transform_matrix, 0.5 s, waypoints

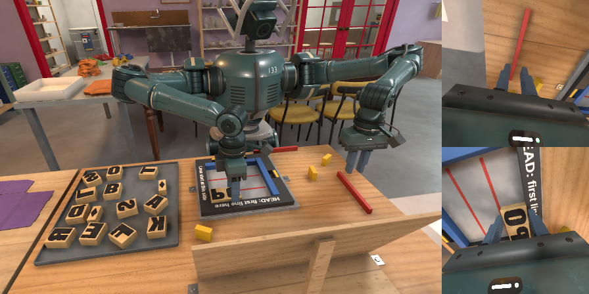R 460 -139 41, 0 0 -100, 100 2 0, 52. L 459 210 75, -1 0 -100, -5 -100 0, 22. Base. Camera 978 -230 482, -86 10 -50, 13 99 -2
right matrix: -0.023 1.000 0.002 0.460 1.000 0.023 0.005 -0.139 0.005 0.002 -1.000 0.041; gripper: 0.052
left matrix: 0.999 -0.051 -0.005 0.459 -0.051 -0.999 0.004 0.210 -0.005 -0.004 -1.000 0.075; gripper: 0.022
base: 0.000 0.000 0.000

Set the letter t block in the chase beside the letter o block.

right matrix: 0.163 0.987 -0.002 0.442 0.987 -0.163 -0.001 -0.165 -0.001 -0.002 -1.000 0.078; gripper: 0.062
